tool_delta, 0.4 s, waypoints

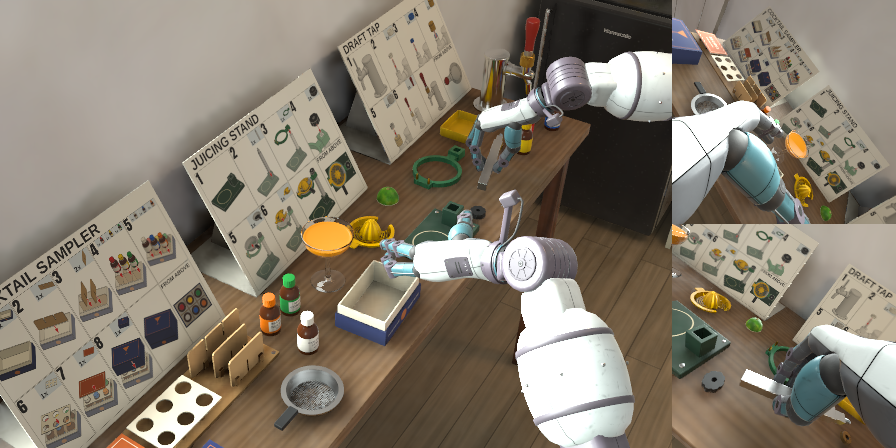R 339 1090 1569, -10 99 -3, -92 -8 38, 15, tips 22 39 153, 34 74 155, 9 75 154. L 153 922 1117, -12 35 93, 92 -31 23, 119, tips 21 13 152, 30 -130 154, 6 -130 154. Base. Camera 1163, 0 63 78, 100 0 0

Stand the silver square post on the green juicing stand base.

R516503468483477477485t502514496i499492498m499494497 L500500500t500500500 B500500500
